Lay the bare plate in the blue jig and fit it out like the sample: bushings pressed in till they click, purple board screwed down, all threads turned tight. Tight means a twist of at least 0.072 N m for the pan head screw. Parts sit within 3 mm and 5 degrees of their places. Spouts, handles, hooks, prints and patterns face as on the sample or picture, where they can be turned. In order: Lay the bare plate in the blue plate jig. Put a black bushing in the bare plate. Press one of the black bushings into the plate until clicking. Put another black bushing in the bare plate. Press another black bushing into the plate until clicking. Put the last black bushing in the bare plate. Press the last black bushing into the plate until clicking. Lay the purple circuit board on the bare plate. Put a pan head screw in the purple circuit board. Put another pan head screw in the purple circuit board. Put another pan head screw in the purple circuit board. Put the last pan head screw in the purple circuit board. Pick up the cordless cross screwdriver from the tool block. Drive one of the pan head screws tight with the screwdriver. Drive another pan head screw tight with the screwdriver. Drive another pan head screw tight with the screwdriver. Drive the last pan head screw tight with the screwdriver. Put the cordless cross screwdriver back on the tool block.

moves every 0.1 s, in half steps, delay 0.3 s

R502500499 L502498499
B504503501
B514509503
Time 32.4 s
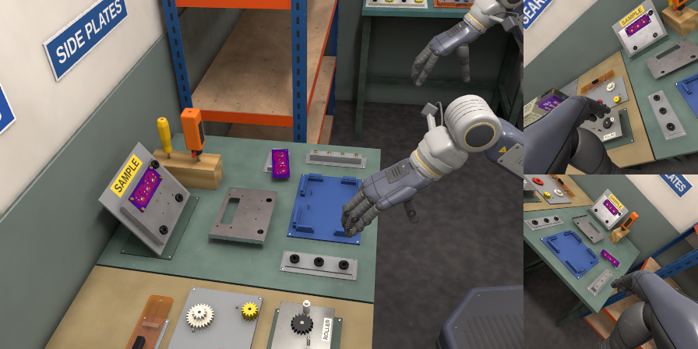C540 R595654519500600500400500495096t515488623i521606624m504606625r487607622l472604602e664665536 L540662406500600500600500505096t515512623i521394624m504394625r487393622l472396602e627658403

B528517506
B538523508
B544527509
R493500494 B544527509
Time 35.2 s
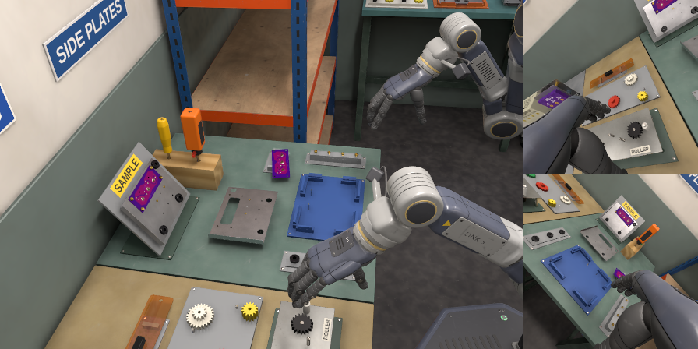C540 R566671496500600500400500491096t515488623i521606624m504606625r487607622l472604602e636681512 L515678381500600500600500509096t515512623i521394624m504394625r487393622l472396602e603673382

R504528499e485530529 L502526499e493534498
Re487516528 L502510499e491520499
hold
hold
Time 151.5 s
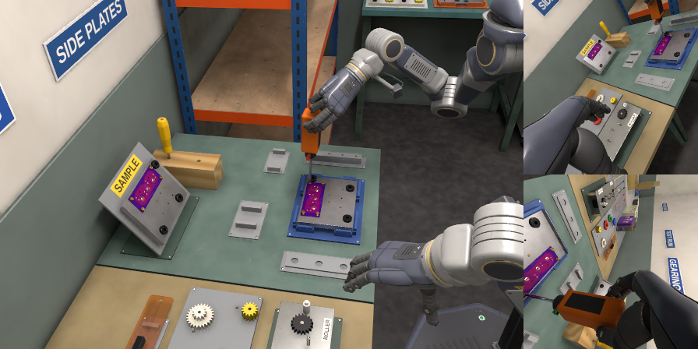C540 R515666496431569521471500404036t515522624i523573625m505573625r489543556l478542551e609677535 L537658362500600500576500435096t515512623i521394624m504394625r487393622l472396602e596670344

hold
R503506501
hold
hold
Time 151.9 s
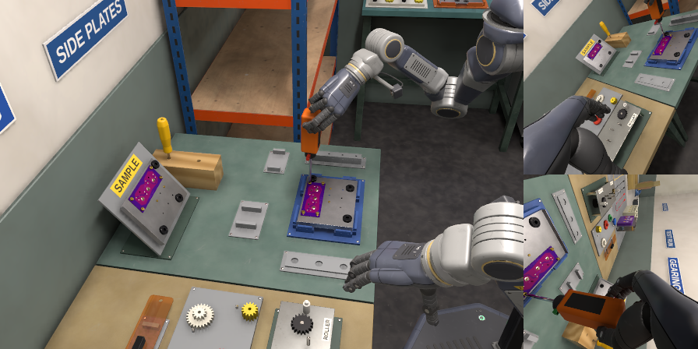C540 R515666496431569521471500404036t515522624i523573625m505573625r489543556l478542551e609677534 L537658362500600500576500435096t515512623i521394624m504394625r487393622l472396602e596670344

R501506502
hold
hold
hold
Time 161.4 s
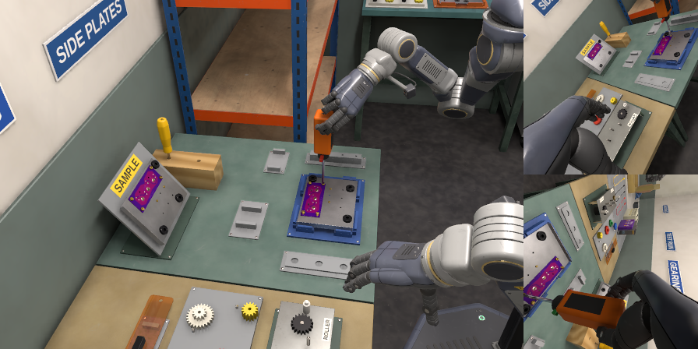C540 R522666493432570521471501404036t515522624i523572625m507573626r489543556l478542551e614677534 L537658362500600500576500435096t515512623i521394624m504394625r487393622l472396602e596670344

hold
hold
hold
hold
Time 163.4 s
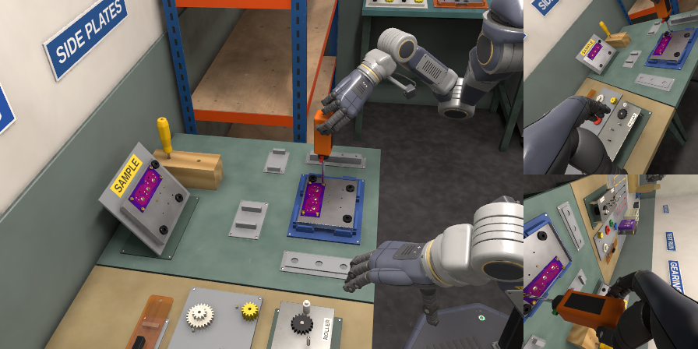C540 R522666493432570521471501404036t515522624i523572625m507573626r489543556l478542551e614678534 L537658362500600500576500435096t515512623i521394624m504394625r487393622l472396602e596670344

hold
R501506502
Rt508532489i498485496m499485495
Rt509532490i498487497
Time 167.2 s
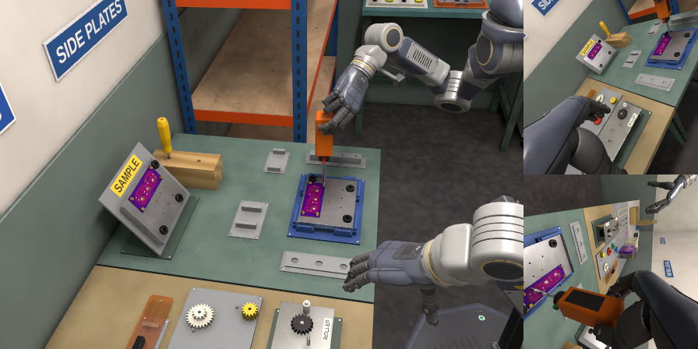C540 R522666494429570503497501400036t520522624i524573625m505572625r489543556l478542551e613674537 L537658362500600500576500435096t515512623i521394624m504394625r487393622l472396602e596670344

R504488501
R504490499t498533488m500485495
hold
hold
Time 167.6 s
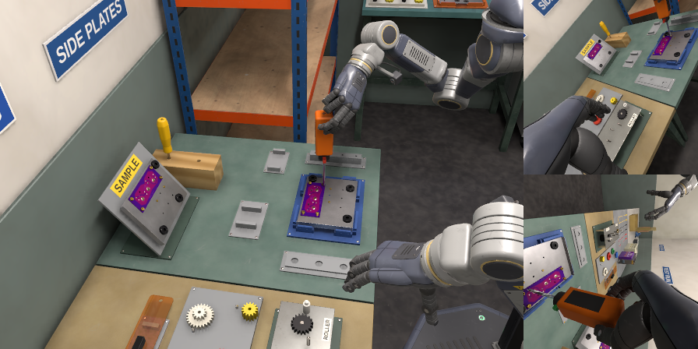C540 R522665494429570499502501400036t519522624i524573625m505572626r489543556l478542551e612672540 L537658362500600500576500435096t515512623i521394624m504394625r487393622l472396602e596670344

hold
R504490499
R502482495
R499484475500508500500t500532489
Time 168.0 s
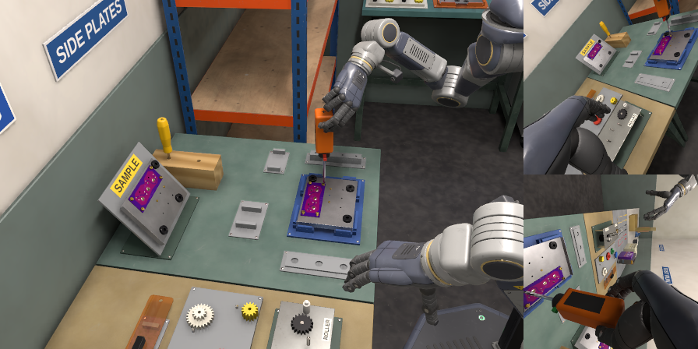C540 R522664494429570499502501400036t517522624i524573625m506573626r489543556l478542551e612672540 L537658362500600500576500435096t515512623i521394624m504394625r487393622l472396602e596670344

R495492453500516500500
R494494438499518503500
R493494434499520503500
R493496434499522503500
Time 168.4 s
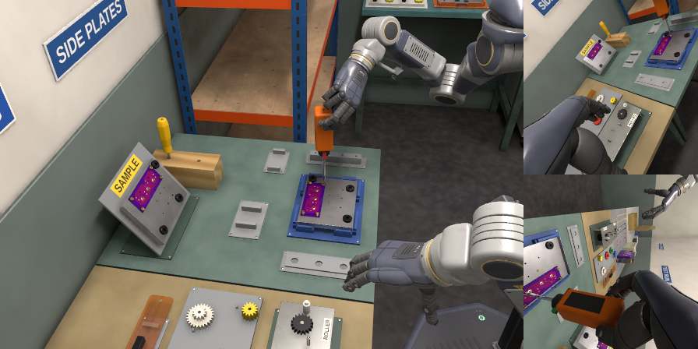C540 R522662492429571501500501400036t516522624i524573625m506573626r489543556l478542551e609671541 L537658362500600500576500435096t515512623i521394624m504394625r487393622l472396602e596670344

R493496434499520503500
R494496438499518503500
R495496446499518503500
R497498463498512501500
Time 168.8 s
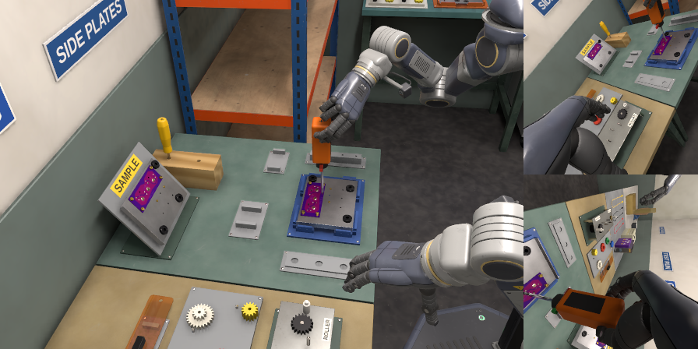C540 R519662476429570513482500402036t516522624i524573625m506573626r489543556l478542551e597672538 L537658362500600500576500435096t515512623i521394624m504394625r487393622l472396602e596670344

R499498481498506501500
R502500493
R504502499
R503504501
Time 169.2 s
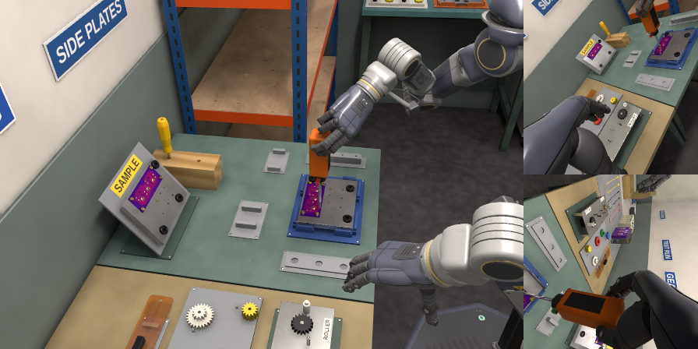C540 R518661467431569519473499404036t516522624i524573625m506573626r489543556l478542551e589672534 L537658362500600500576500435096t515512623i521394624m504394625r487393622l472396602e596670344

Rt499532490i498483496
R502500499
hold
hold
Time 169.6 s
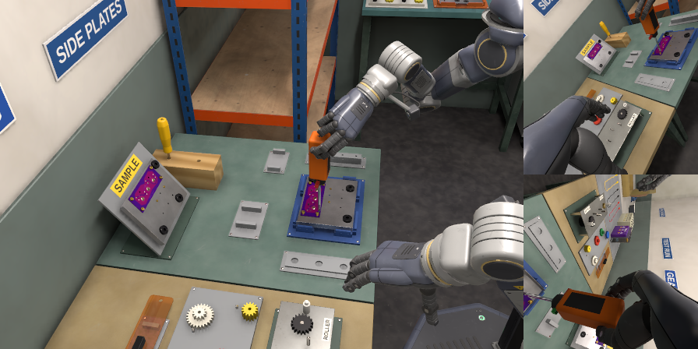C540 R518662466431569520471499404036t516522624i524573625m506573626r489543556l478542551e589673533 L537658362500600500576500435096t515512623i521394624m504394625r487393622l472396602e596670344

R503498501500502500500t502532489i499485496
hold
Rt503531490m500485495
hold
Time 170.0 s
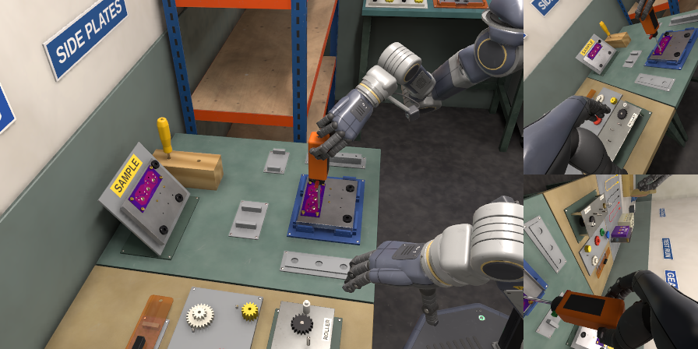C540 R517663466431569520471499404036t513521624i523572625m506573626r489543556l478542551e589673533 L537658362500600500576500435096t515512623i521394624m504394625r487393622l472396602e596670344

R503498497
R500498494
R500498494
R499498496
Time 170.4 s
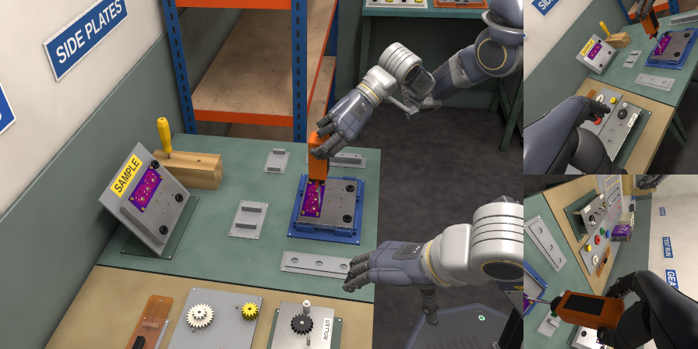C540 R517663466431569520471499404036t514521624i524572625m507573626r489543556l478542551e589673533 L537658362500600500576500435096t515512623i521394624m504394625r487393622l472396602e596670344

R501498497
hold
R504498499
hold
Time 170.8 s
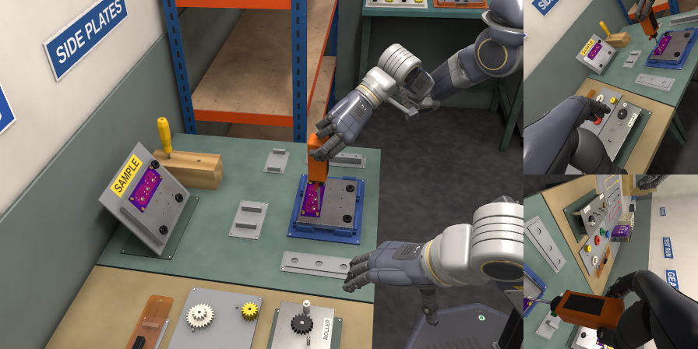C540 R517663465431569520471499404036t514521624i524572625m507573626r489543556l478542551e588673532 L537658362500600500576500435096t515512623i521394624m504394625r487393622l472396602e596670344

hold
R500498500t504531490
R498500501
Re500496506
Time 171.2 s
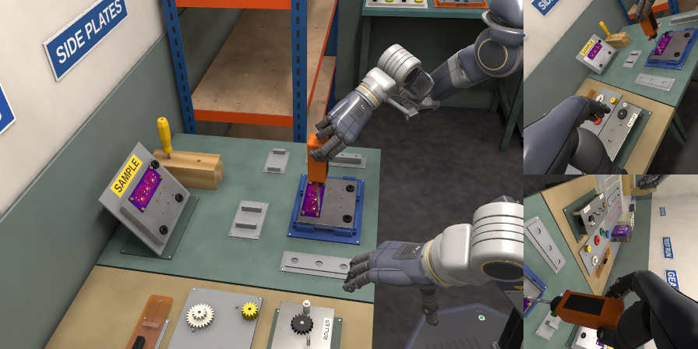C540 R517663464431569520471499404036t514521624i524572625m507573626r489543556l478542551e588673532 L537658362500600500576500435096t515512623i521394624m504394625r487393622l472396602e596670344

R501502502
R503504501
R502504499
hold
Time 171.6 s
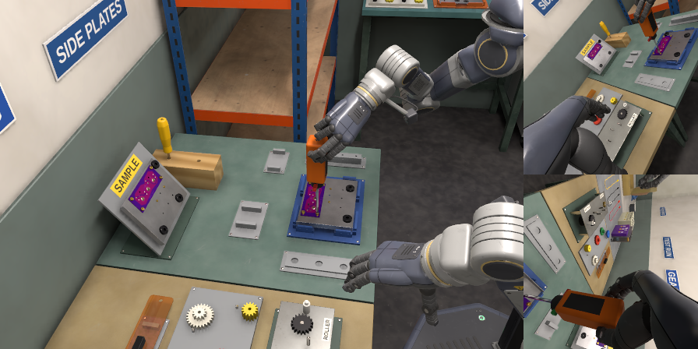C540 R516664464431569520471499404036t516521624i524572625m507573626r489543556l478542551e588672533 L537658362500600500576500435096t515512623i521394624m504394625r487393622l472396602e596670344

hold
hold
R503498501
R503496501
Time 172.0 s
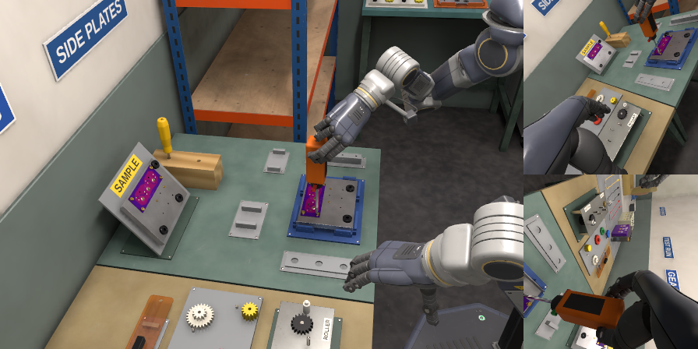C540 R516664464431569520471499404036t515521624i524572625m507573626r489543556l478542551e588673532 L537658362500600500576500435096t515512623i521394624m504394625r487393622l472396602e596670344

R503492501
R503490501
hold
hold
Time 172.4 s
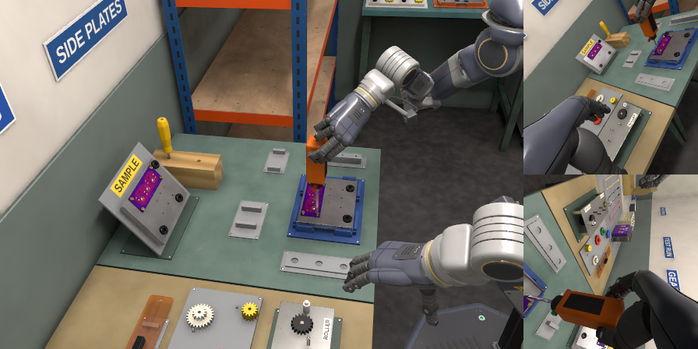C540 R516664464431570520471499404036t516521624i524572625m507573626r489543556l478542551e588672533 L537658362500600500576500435096t515512623i521394624m504394625r487393622l472396602e596670344

hold
R503496503
R505494507
hold
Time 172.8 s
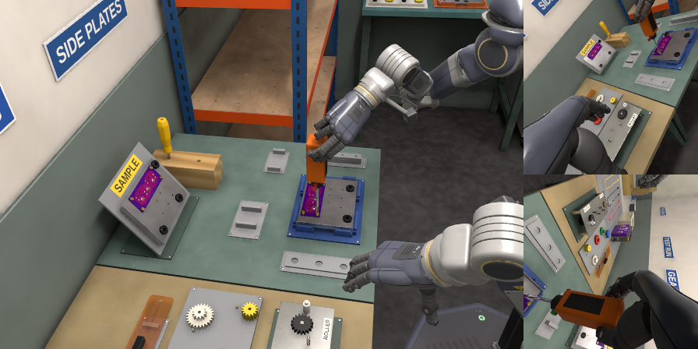C540 R516663465431569520471499404036t516521624i524572625m507572626r489543556l478542551e587672533 L537658362500600500576500435096t515512623i521394624m504394625r487393622l472396602e596670344

hold
hold
R503500501
R503502503
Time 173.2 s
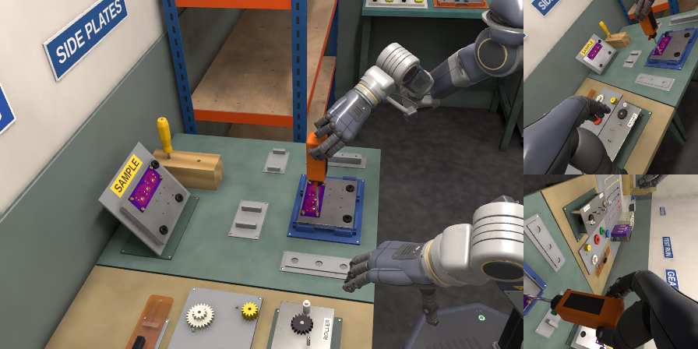C540 R516663465431569520471499404036t516521624i524572625m507572626r489543556l478542551e588672533 L537658362500600500576500435096t515512623i521394624m504394625r487393622l472396602e596670344

R504506501
R504506499
hold
hold
R503498501
